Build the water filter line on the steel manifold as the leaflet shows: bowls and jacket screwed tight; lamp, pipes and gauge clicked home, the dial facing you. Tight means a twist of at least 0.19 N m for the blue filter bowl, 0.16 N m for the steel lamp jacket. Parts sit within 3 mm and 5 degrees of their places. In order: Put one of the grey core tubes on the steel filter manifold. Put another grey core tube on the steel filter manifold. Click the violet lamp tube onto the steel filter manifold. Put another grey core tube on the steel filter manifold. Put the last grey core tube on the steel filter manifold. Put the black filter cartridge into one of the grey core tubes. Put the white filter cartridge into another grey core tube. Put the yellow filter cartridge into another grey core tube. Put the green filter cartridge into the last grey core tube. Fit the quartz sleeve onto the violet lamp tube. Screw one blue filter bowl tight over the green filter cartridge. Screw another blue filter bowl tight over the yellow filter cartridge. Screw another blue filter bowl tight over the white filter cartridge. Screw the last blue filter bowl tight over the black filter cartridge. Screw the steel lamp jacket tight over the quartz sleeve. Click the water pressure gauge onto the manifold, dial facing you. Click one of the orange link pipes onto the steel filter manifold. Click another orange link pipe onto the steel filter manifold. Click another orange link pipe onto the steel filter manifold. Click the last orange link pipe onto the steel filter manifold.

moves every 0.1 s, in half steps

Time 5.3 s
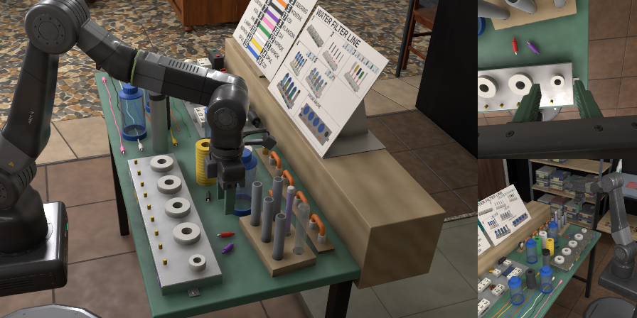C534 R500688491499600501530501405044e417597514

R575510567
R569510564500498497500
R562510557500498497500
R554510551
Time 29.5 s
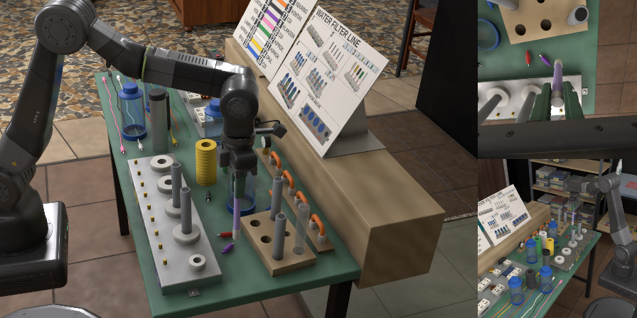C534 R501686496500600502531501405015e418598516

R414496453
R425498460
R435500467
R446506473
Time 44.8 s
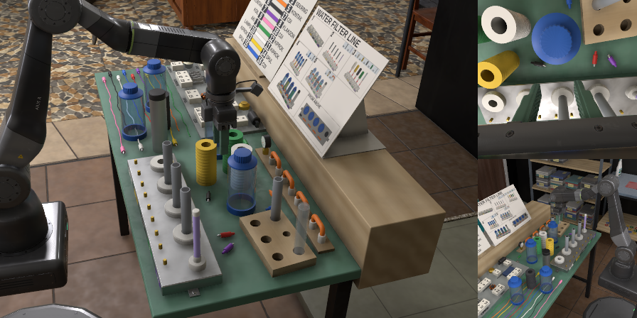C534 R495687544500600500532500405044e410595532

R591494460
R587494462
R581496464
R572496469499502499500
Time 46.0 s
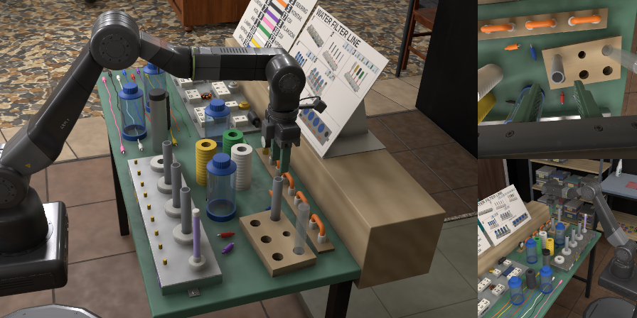C534 R529689530501600500531500405044e437612531

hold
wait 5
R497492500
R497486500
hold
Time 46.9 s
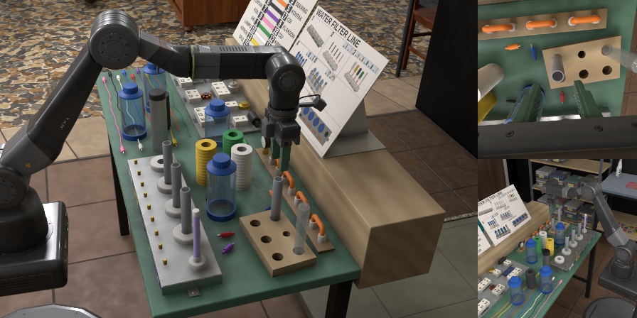C534 R529688530501600500531500405044e437612531

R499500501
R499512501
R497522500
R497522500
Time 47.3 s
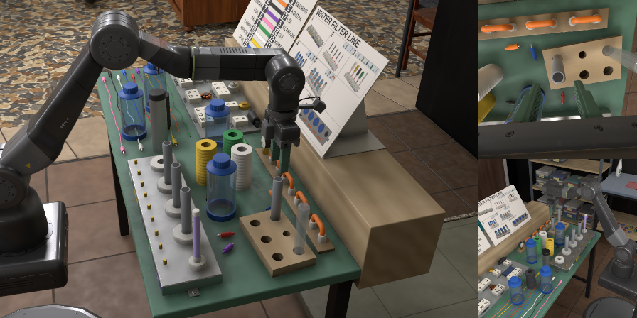C534 R528691530501600500531500405044e437612531

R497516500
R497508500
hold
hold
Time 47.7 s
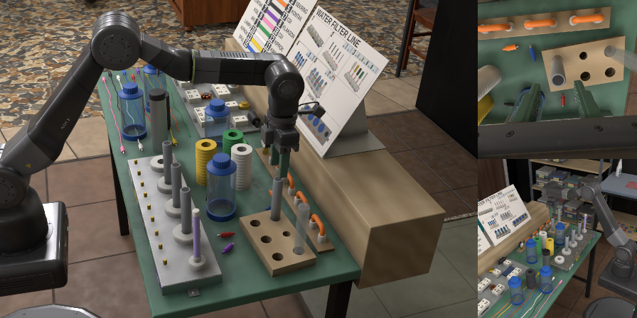C534 R528693530501600500531500405044e438612531

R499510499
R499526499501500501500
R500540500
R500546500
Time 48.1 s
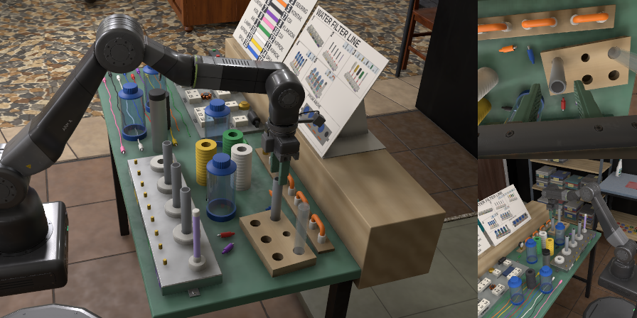C534 R529700530500600500531500405044e439614531

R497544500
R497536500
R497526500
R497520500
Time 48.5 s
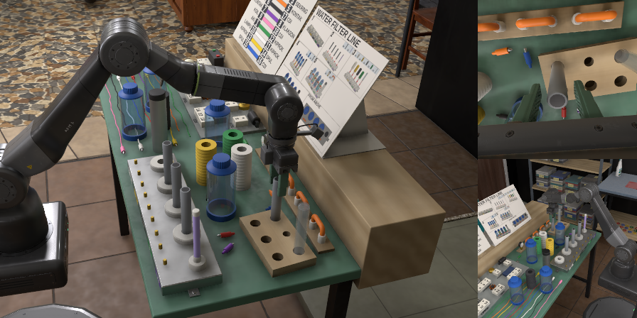C534 R529707530500600500531500405044e441616531

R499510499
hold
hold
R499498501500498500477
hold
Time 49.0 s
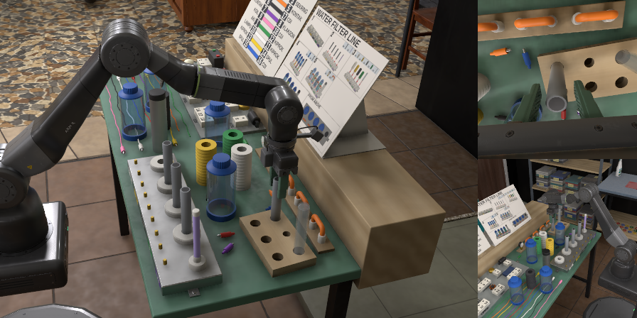C534 R529708530500600500531500405044e442616531

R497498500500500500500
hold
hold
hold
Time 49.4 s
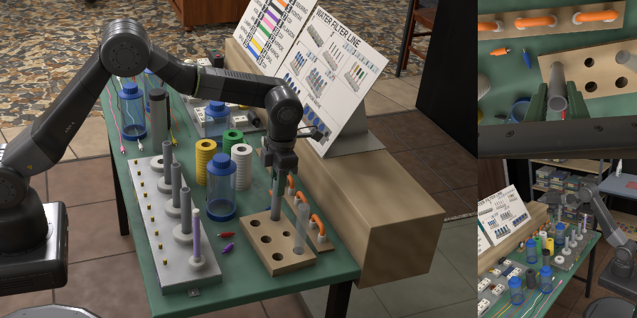C534 R529708530500600500531500405024e442616531

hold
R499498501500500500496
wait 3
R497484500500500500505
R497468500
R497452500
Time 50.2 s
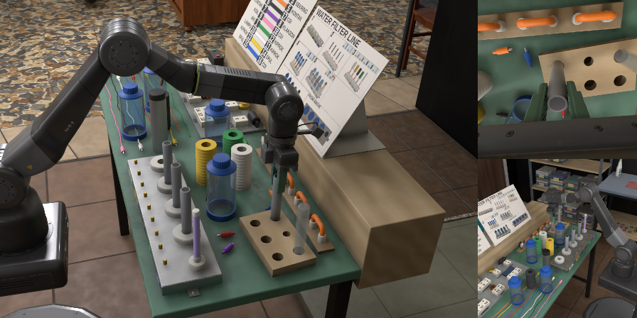C534 R529705530500600500531501405024e441616531

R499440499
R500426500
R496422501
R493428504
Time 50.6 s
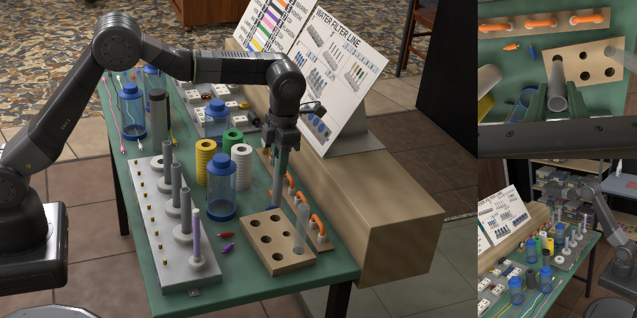C534 R528690530500600500531500405024e438612531

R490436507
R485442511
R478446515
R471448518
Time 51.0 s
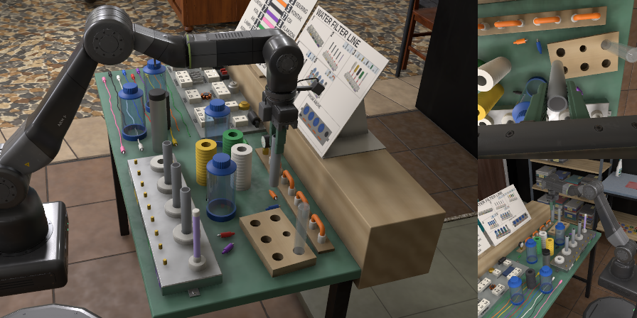C534 R526677532500600500531500405024e433609531

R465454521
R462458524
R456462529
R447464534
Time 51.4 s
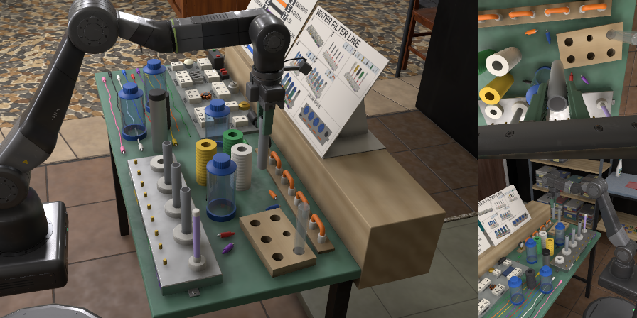C534 R517668538500600500531500405024e425603532

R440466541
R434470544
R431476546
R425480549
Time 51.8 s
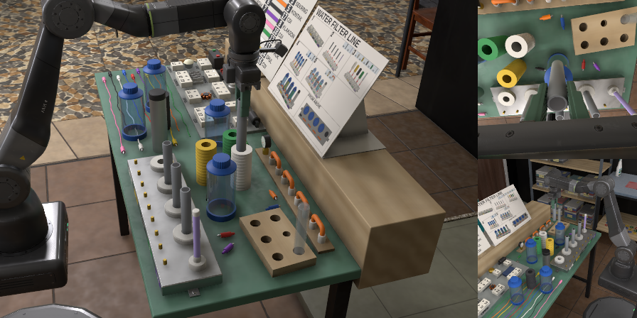C534 R504662547500600500531500405024e412596534

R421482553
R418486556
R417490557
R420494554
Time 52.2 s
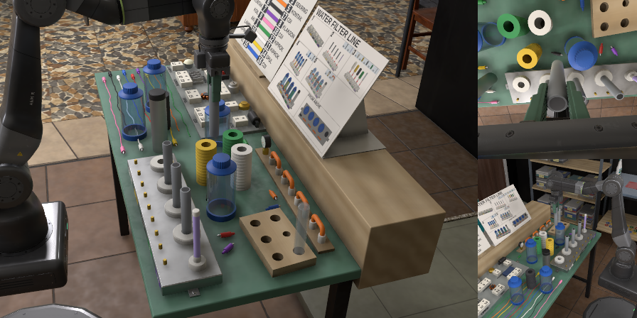C534 R486659559500600500531500405024e397590534

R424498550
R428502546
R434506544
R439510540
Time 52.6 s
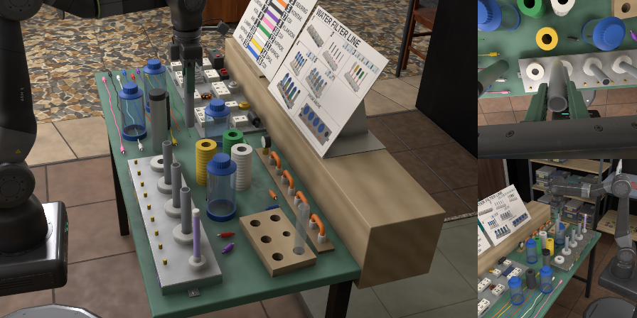C534 R470660570500600500531500405024e387588532

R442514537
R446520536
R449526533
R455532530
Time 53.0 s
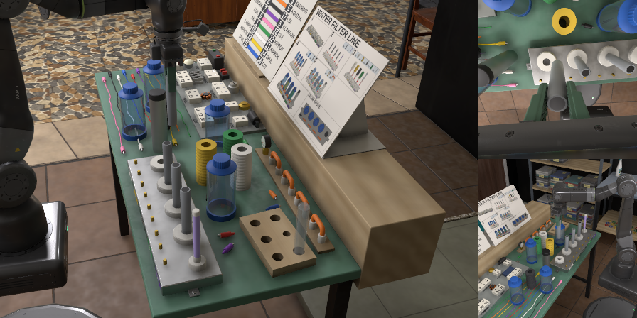C534 R458664578500600500531500405024e381586531

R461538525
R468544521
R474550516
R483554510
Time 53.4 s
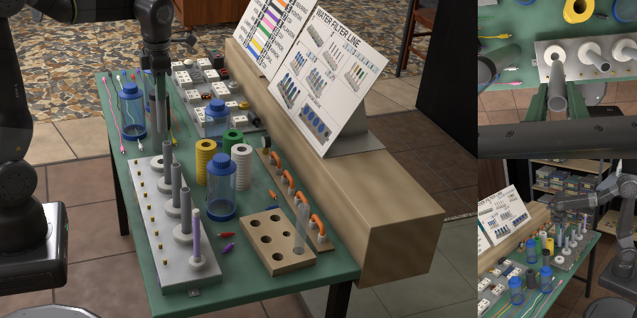C534 R451674583500600500531500405024e380586532

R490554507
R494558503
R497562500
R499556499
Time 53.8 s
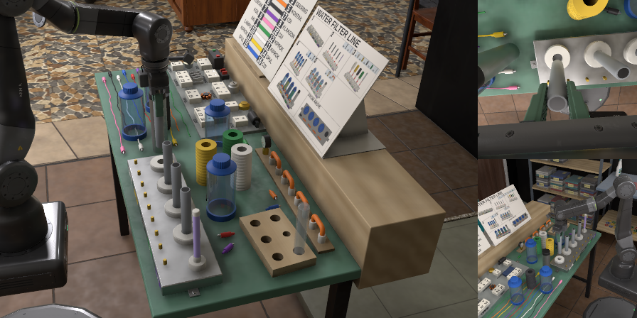C534 R449688584499600500531500405024e383587536

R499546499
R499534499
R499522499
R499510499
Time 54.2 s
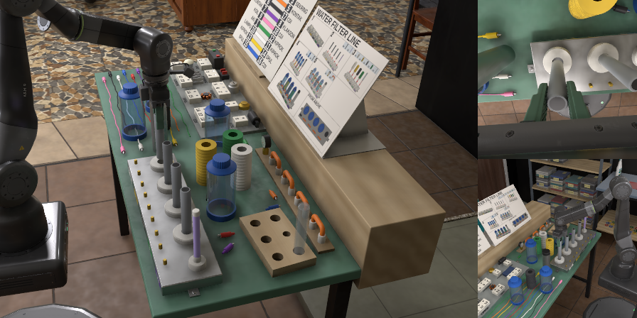C534 R449696584499600500531500405024e385588539

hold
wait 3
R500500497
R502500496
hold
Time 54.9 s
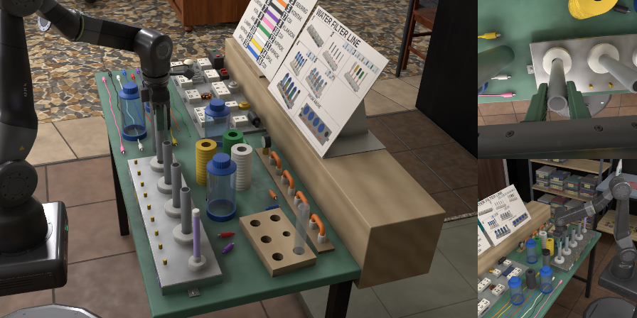C534 R449696584500600500531500405024e386588539

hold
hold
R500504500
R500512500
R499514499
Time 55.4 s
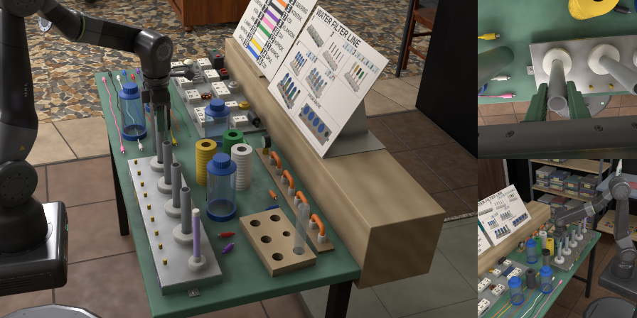C534 R450698584500600500531500405024e386589539

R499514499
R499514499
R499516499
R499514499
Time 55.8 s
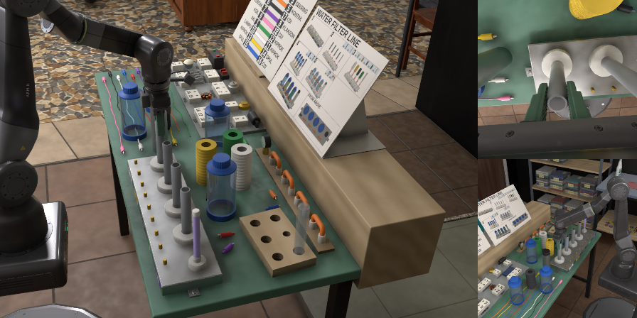C534 R449701584500600500531500405024e388589541

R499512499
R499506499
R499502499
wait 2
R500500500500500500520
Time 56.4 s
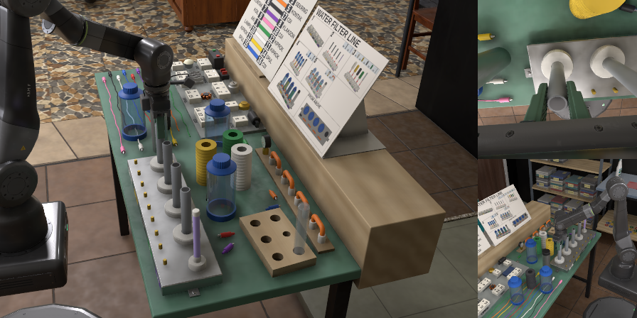C534 R449703584500600500531500405024e388589541

hold
hold
hold
hold
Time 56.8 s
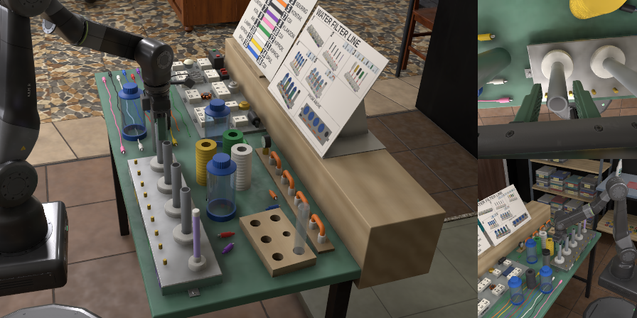C534 R450703584500600500531500405044e388590542

R499500499
hold
hold
R499486499
R499470499
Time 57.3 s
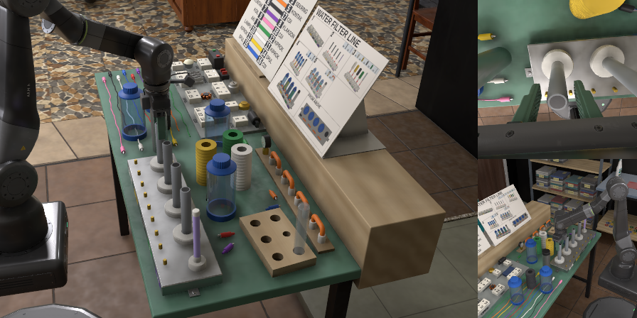C534 R449701584500600500531500405044e388589541

R499454499
R499444499500500500536
R498444504
R498450513
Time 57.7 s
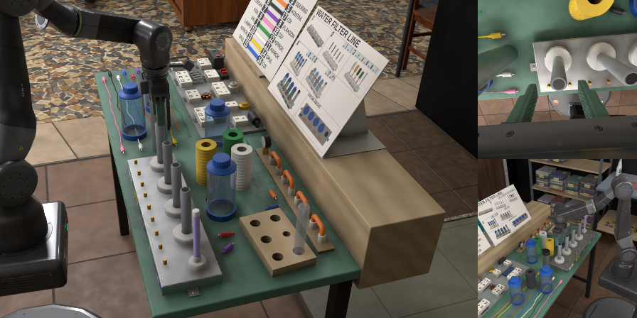C534 R449690585500600500531500405065e384588537

R497458527
R494466541
R490474558
R491480573
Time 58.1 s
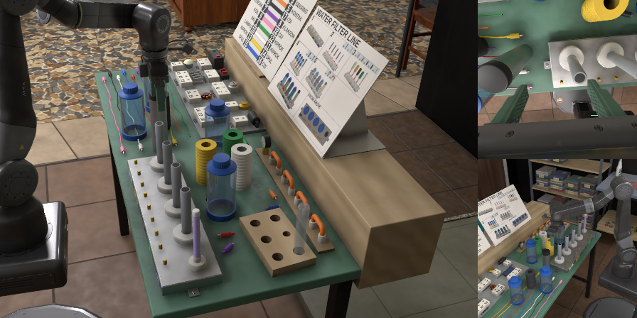C534 R448683596500600500531500405080e383588539

R490488587
R488492594
R487494598501500499500
R487492598
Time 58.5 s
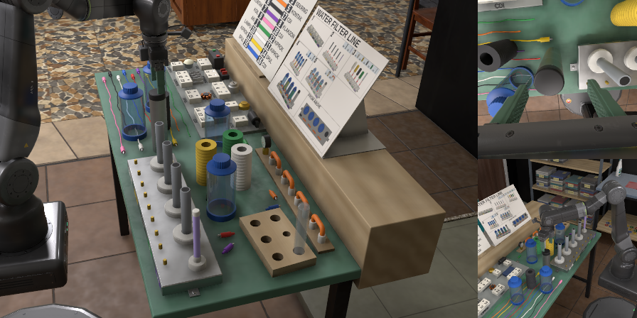C534 R445681617500600500531500405080e386591550

R487492598
R488494597
R487498590
R489502580
